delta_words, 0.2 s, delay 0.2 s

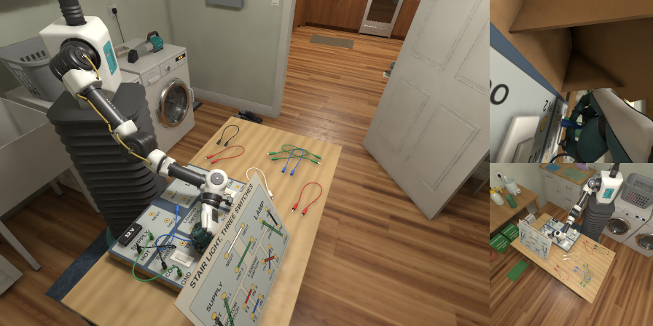R -141 764 439, -67 54 -51, 56 -7 -82, 1, tips 17 35 107, 19 56 108, 7 45 62, -10 43 56, -22 42 51. Base. Camera 830, 2 67 74, 100 -3 0

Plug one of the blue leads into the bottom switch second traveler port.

R right 1 down 3 away 2 tipaway 0 close 1t503517490i503485489m500500501r500500500l501500499 B500500500
